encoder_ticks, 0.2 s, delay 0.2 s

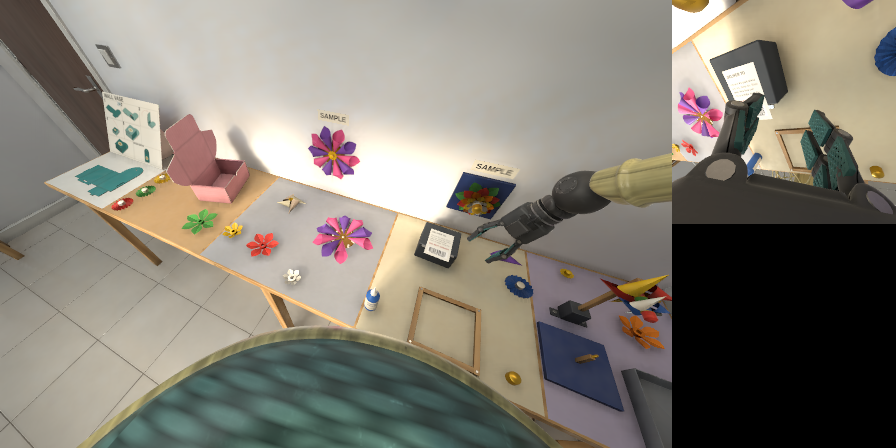R joints 153 34 1 123 -21 -31 48, 594 -298 938, 3 34 -94, -69 -67 -27, 61. Torso joints 604. Base. Camera 126 19 1450, 65 16 -75, 25 -97 0
3784,2437,2059,3452,1804,1700,2591,61,604,0,0,2048

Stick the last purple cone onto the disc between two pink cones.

3743,2431,1985,3357,1918,1687,2777,61,604,0,0,2048
